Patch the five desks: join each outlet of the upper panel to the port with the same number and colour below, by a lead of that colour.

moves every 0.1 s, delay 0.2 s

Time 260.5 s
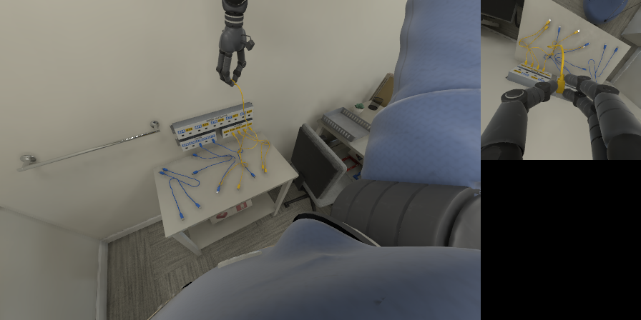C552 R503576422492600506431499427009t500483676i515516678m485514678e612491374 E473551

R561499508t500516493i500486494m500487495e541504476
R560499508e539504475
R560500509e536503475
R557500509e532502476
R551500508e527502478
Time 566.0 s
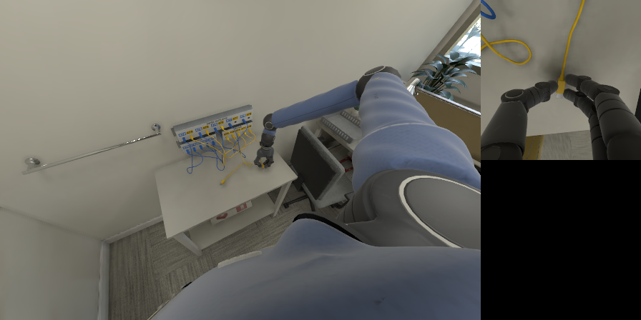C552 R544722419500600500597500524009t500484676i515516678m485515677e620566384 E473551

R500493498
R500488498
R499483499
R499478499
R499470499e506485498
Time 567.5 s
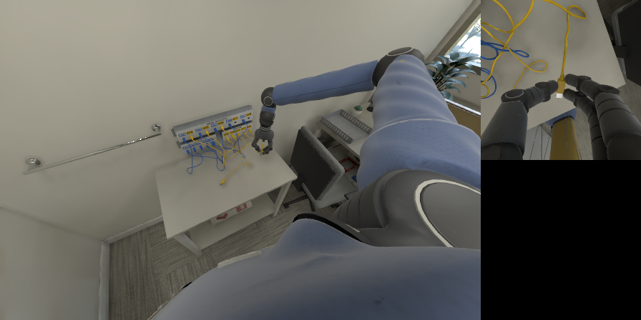C552 R536686426499600500596501472009t500484676i515516678m485515678e623552383 E473551

R485485513500538500500e488502506
R483483515500538500500e485500508
R482483516500539500500
R481481516501539500500
R481481517501539500500
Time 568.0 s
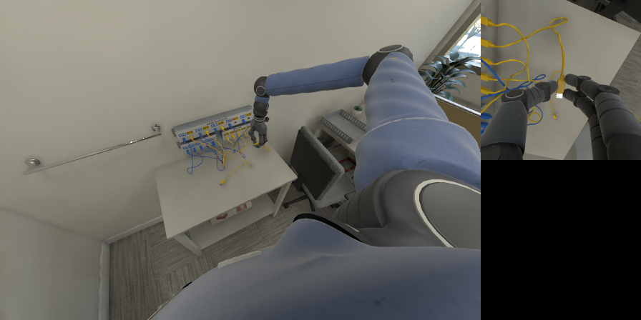C552 R528678434499600500554500416009t500484676i515516678m485515677e616552386 E473551

R482483515500538499500
R483484514500538500500
R485485513501539500500
R486486512500538500500
R482483515500536500500
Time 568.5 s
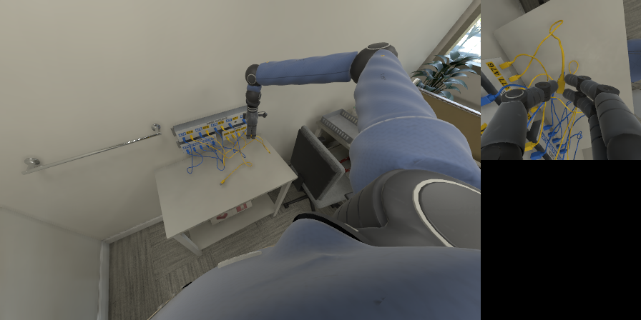C552 R520670443499600501486501401009t500484676i515516678m485514677e609553390 E473551

R478481519500533499500e465464512
R477486520500533499500e460457513
R478490522501536499500e463474511
R482501518501530500500e472499508
R487508516501520500500e476511507
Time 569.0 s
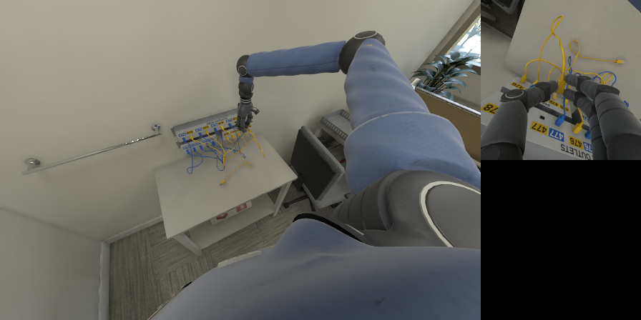C552 R509663452500600501429501429009t500484676i515516678m485514677e593542395 E473551

R490512518501510500500e476513506
R489512518
R490509516t500510496i500491497m500493498
R491503513t500511495i500490496m500492497
R496502506t500510496i500491497m500493498
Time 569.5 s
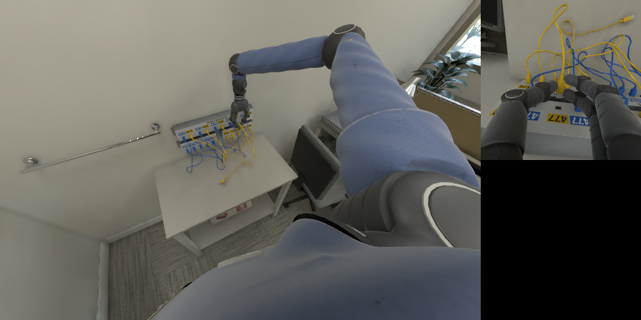C552 R503666462501600501414501449009t500484676i515516678m485515677e582543398 E473551

Rm500492497
hold
hold
R497499501500500501500
R496499503
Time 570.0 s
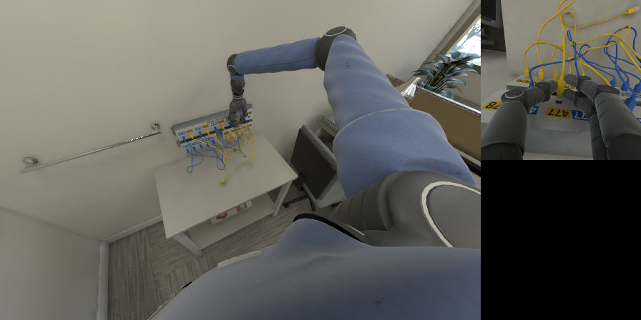C552 R501667465500600501414501449009t500483676i515516678m485515678e580545398 E473551

R496498504
R497498503500501500500
hold
hold
hold
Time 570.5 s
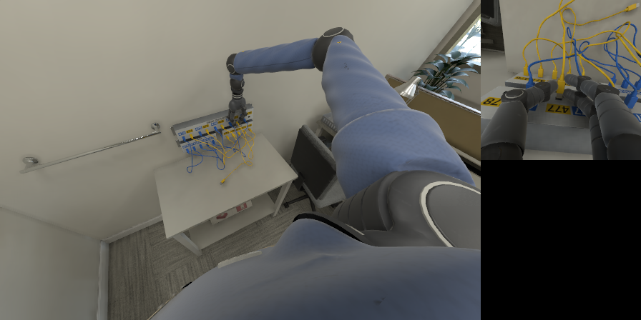C552 R500668467500600501414500450009t500483676i515516678m485515678e578545399 E473551

hold
hold
hold
R499498498499499501500
R499497499498499502500
R499497502
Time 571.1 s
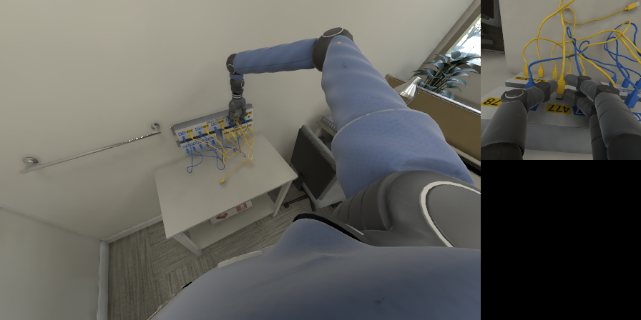C552 R500668467499600501414499449009t500483676i515516678m485515678e579545399 E473551

R498498504500499501500
R497498505500496500500
R497498505500495500500
R497498504t500512495i500489495m500491496
R498498502501499500500t500513494i500488495m500489495
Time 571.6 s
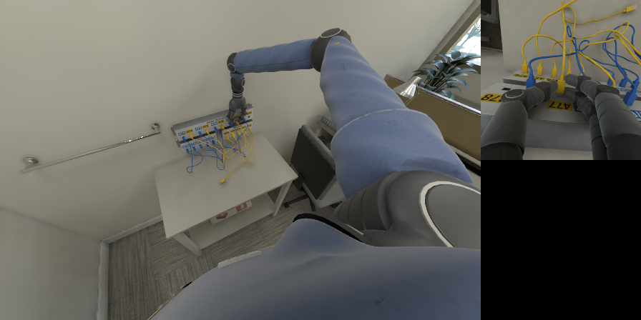C552 R499667469498600499416497446009t500484676i515516678m485515678e577546399 E473551

Rt500515494i500486495m500488495
R498498501i500487495
Rt500511495i500490496m500491496
Rt500504499i500496499m500497499
Rt500499500i500501500m500501500
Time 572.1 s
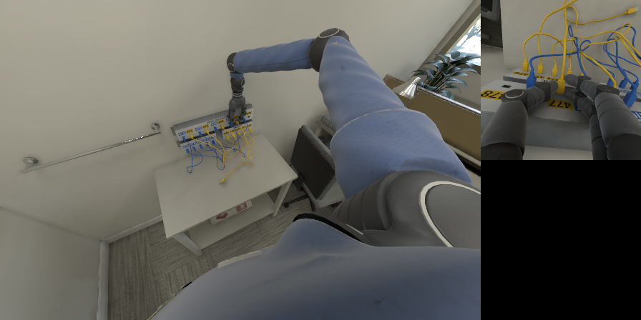C552 R499667470498600499417497444009t500484676i515516678m485515678e576546399 E473551

Rt500498500i500502500m500502500
Rt500497500i500502500m500503500
Rm500502500
hold
hold
Rt500500499m500502500
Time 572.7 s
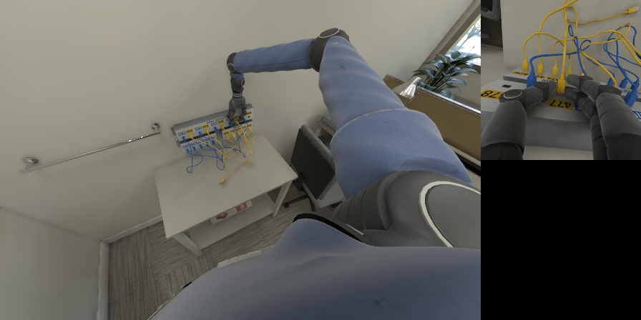C552 R499667470498600499417498445015t500480676i515519678m485517677e576546399 E473551

R498498499
R499498497501499500500m500503501
R501498494503495500500
R503500492505490500500
R505501490507487500500
R505501489508486501500t500500501
R505502488508485501500m500500499
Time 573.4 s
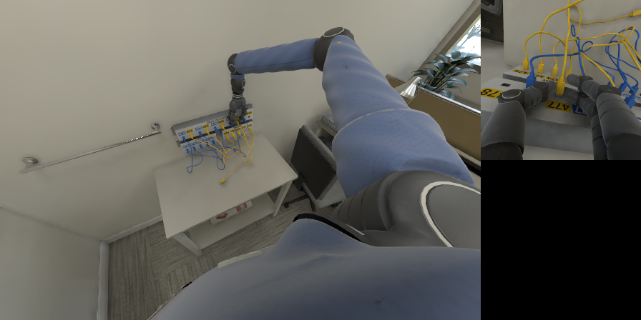C552 R501668468498600504423501436016t500480675i515519678m485519678e583544398 E473551

R506503489508485501500m500501500e523498494
R505502490507486502500t500499500
R504501492506488502500i500501500
R503500494504493502500
R501499497502497501500t500499500
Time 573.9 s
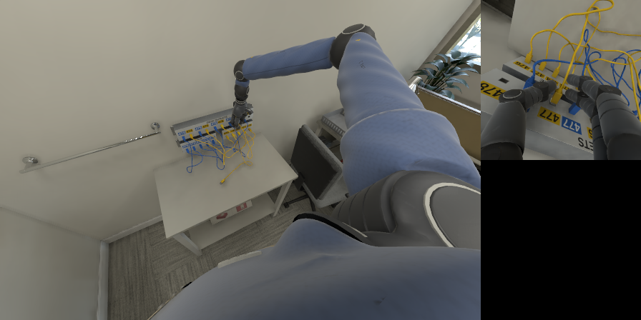C552 R503669464493598517442509419016t500480676i515519678m485520678e595542395 E473551

hold
hold
hold
hold
hold
Rt500504501i500495500m500496501
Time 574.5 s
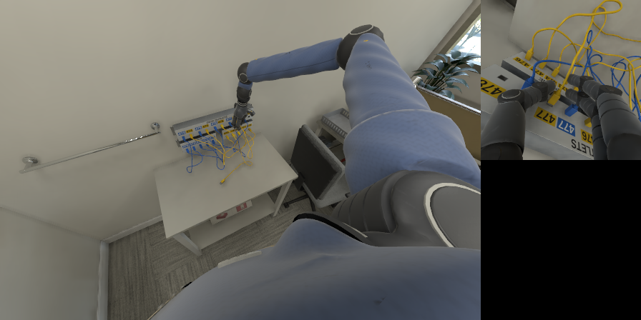C552 R504670464491598519445511417018t500479676i515520678m485520678e597543394 E473551

R501499499
Rt500504500i500495500m500495500
Rt500506500i500494500m500494500
Rt500506500i500494500m500494500
R499497499t500505500i500494500m500494500
R497496499t500505500i500493499m500494499
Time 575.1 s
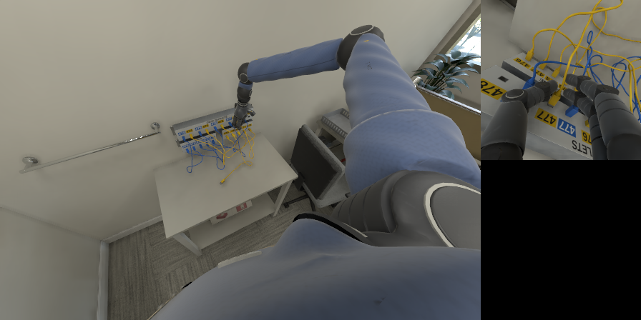C552 R504670464491598519445511417007t500485677i515515679m485514679e597543394 E473551

R495495500t500500499i500493499m500493499
R494495503500501500500i500493499m500499499
R494496506i500493499
R494498508500500500500t500507497i500494497m500492497
R493498509t500521490i500485492m500480492
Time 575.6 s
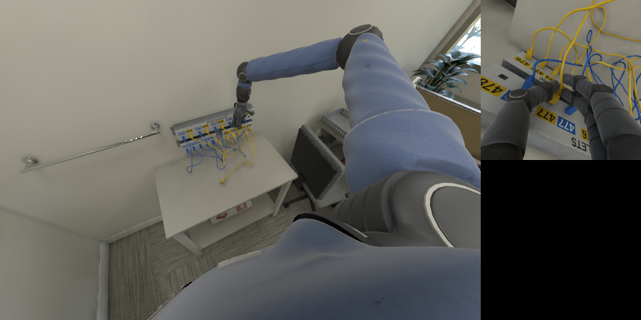C552 R502669465491598519445511417001t500486677i515508679m485511679e595543395 E473551

R492498510t500534481i500475486m500469485
R493497509t500536478i500474485m500465481
R492497508m500464481
hold
R492498506
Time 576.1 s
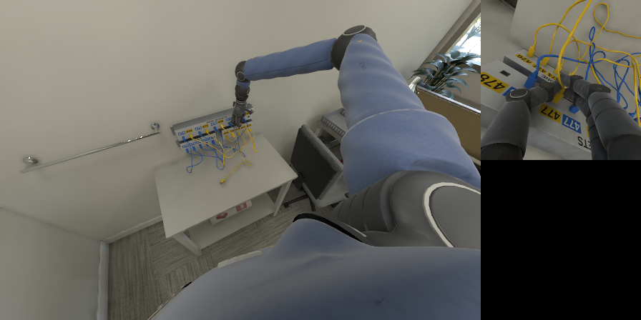C551 R501670468491598518445510417000t500491675i515502676m485516680e592544396 E473551

R491499505t500531480
hold
hold
hold
hold
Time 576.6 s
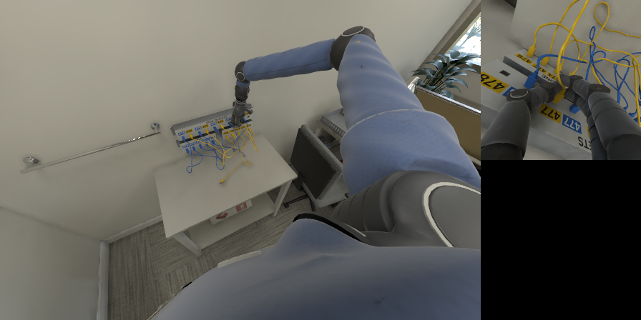C551 R501670468491598518445510417000t500492675i515501675m485516680e591544397 E473551

hold
hold
hold
R494498502t500529482i500482489m500465483
R497497499t500514492i500496496m500480491
R499492497t500494499i500514501m500499496
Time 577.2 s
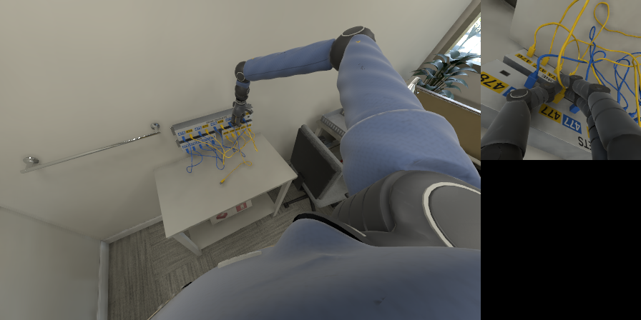C551 R501670468491598518445510417000t500492675i515501675m485516680e591544397 E473551

R501486494t500485502i500521503m500507498
R502476490t500484502i500521503m500508498e508489497
R505470485t500487502i500516502m500508500e513486495
R506473474500497500500t500496501m500503501e515487494
R504481465499494499500i500501500
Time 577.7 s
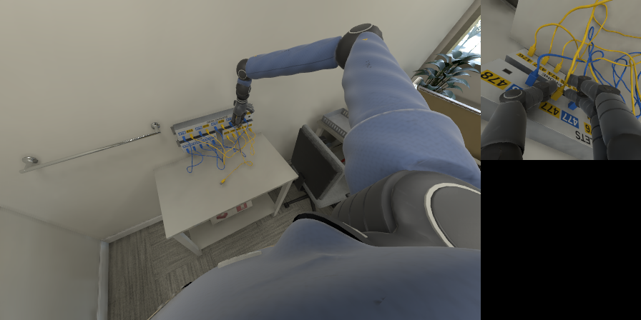C552 R503664464491598519445511417022t500477676i515522678m485521678e599539393 E473551

R494494458498485499500t500502500i500497500m500499500
R484507454497476498500i500496500
R479516453496471497500
R478518454496469497500e487502505
R478520453497467497500
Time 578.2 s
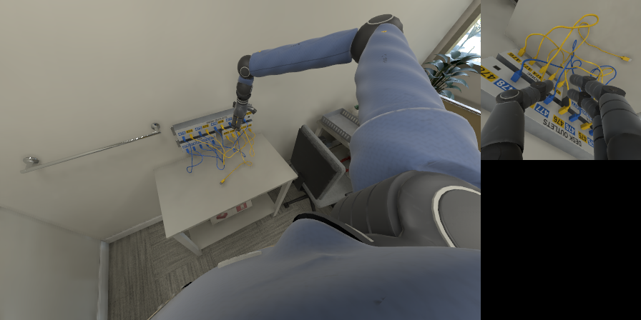C552 R501660448489598515464510407025t500475677i515524678m485523678e603537392 E473551

R478520451498465496500
R478522449498465496500
R477522450498466496500e470503509
R477522451498466496500
R477522451499465495500
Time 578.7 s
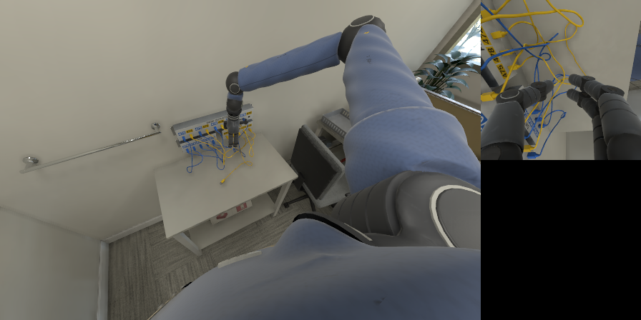C552 R490671422490599504525506403024t500476677i515523678m485522678e593538395 E473551

R480523455500468496500
R482525459501471497500
R485531466501475497500e471522506
R489536473501478497500
R493537483500487498500
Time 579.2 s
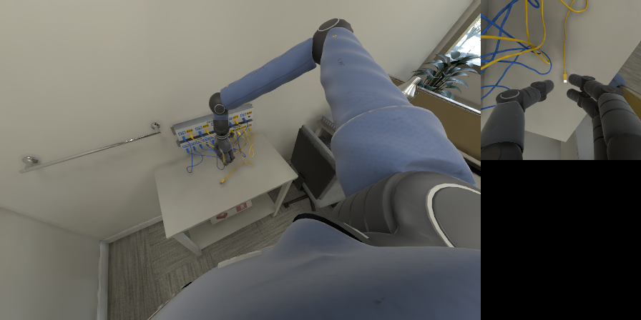C552 R479686397498600500579501438024t500476677i515523678m485522678e570543400 E473551

R496534491500495500500
R499533496e500530500
R500532498
R500529499
R499523499
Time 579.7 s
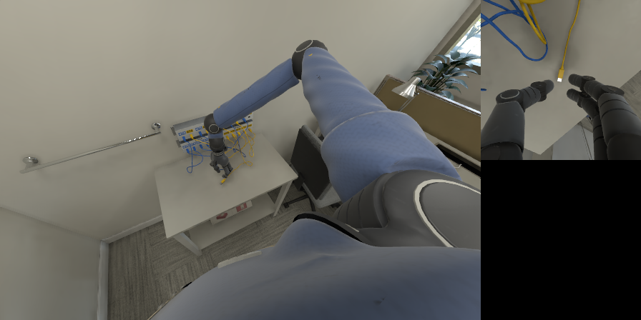C552 R476705391500600500588499452024t500476677i515523678m485522678e563557401 E473551

R499514498
hold
hold
R500498499
R500499499
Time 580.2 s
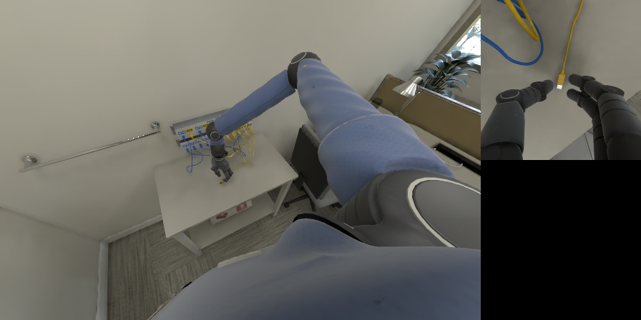C552 R476713391500600500588500452024t500476677i515523678m485522678e562561400 E473551

hold
hold
R500499500
hold
R500499499
hold
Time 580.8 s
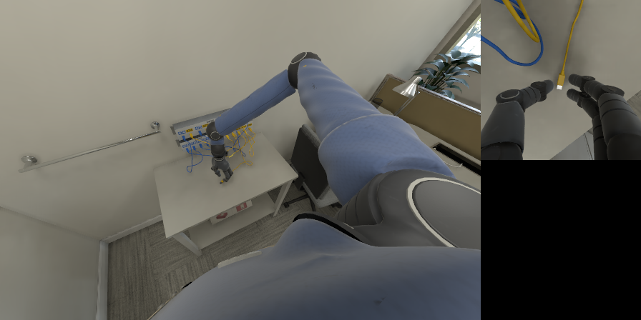C552 R476713391500600500588500452024t500476677i515523678m485522678e562562401 E473551

hold
R500508497500502500500t500502499i500498499m500499500
R500516496500503500500t500506498i500496499m500497499
R500518496t500502500i500498500m500499500
R500516498501501500500t500504499i500497499m500497499e502519498
R500514498t500498501i500501501m500501501e506522497
R500513498i500500501m500500501e506521497
